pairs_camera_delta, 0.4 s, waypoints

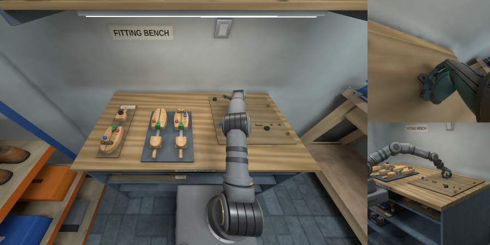R 354 -100 897, -7 57 82, 74 -51 43, 7, tips 14 26 90, 15 51 91, 6 38 53. Base. Head 0 49. Camera 622, 0 -65 -76

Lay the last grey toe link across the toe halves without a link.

position x=-3 y=+11 z=-7 rotation rx=-4.8 ry=-2.0 rz=-9.7 grip=-7 thumb thumb_x=-2 thumb_y=+3 thumb_z=-2 index index_x=+1 index_y=-6 index_z=-2 middle middle_x=+0 middle_y=+0 middle_z=+0
